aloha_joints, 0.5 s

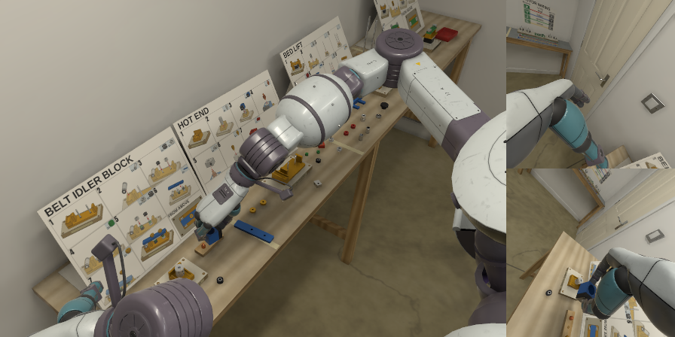R joints 133 51 -109 121 68 -45 12, 688 -96 177, 29 -15 -94, 45 89 0, 20, tips 22 30 153, 22 86 155, 8 56 79. L joints 77 50 -11 129 41 -110 116, 697 343 424, 66 -44 -61, -42 -89 19, 119, tips 21 13 152, 30 -130 154, 6 -130 154. Torso joints 424. Base. Camera 294 543 1017, 31 -69 -65, -91 -41 0
[1.346, 0.879, -0.192, 2.246, 0.715, -1.922, 2.027, 1.00, 0.021, 0.013, 0.152, 0.030, -0.130, 0.154, 0.006, -0.130, 0.154, 2.325, 0.893, -1.907, 2.114, 1.182, -0.778, 0.202, 0.17, 0.022, 0.030, 0.153, 0.022, 0.086, 0.155, 0.008, 0.056, 0.079, 0.424, 0.000, 0.000, 0.000]

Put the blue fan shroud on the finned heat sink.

[1.348, 0.879, -0.191, 2.246, 0.716, -1.922, 2.027, 1.00, 0.021, 0.013, 0.152, 0.030, -0.130, 0.154, 0.006, -0.130, 0.154, 2.294, 0.689, -1.854, 2.066, 0.930, -1.202, 0.913, 0.04, 0.022, 0.040, 0.151, 0.024, 0.075, 0.152, 0.008, 0.056, 0.079, 0.424, 0.000, 0.000, 0.000]
